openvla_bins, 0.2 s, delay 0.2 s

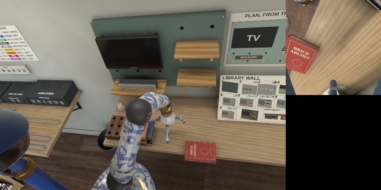R 160 198 1227, 20 67 71, 19 -74 65, 142, tips 0 -94 138, 83 48 137, -81 46 139. Base. Camera 1186, -18 -66 -73

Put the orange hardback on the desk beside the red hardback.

93 115 134 128 128 128 255 128 128 128 128 128 128 128 128 128 128 128 128
